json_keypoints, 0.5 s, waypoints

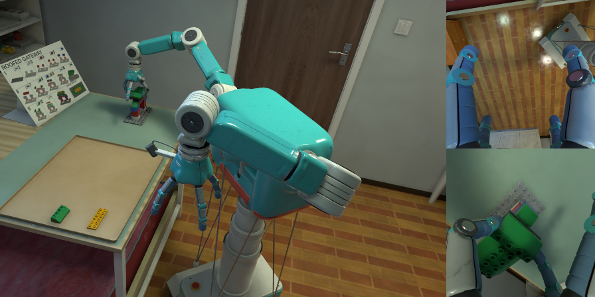R 262 -741 908, -1 1 -100, 80 -60 -2, 57, tips 0 -38 123, 98 0 106, 0 32 122, -98 0 106. L 451 314 1179, 0 0 -100, 1 -100 0, 126, tips 0 73 123, 73 0 123, 0 -73 123, -73 0 123. Base. Camera 709 817 1702, -45 -70 -55, -88 46 14
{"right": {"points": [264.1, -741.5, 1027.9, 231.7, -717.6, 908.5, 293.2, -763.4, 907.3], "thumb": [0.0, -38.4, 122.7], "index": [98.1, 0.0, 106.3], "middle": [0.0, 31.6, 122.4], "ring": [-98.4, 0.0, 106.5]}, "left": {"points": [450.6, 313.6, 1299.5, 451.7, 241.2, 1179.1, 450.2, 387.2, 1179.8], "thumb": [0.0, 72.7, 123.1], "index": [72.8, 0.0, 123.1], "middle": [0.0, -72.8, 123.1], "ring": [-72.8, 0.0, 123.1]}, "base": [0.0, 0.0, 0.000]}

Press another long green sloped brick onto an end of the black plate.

{"right": {"points": [262.8, -741.3, 1010.8, 236.2, -721.7, 891.3, 286.2, -759.0, 890.3], "thumb": [0.0, -6.9, 109.9], "index": [98.7, 0.0, 106.1], "middle": [0.0, -10.2, 97.7], "ring": [-98.4, 0.0, 106.7]}, "left": {"points": [450.8, 314.2, 1299.6, 450.5, 241.3, 1179.5, 450.7, 387.4, 1179.7]}, "base": [0.2, -0.2, 0.000]}
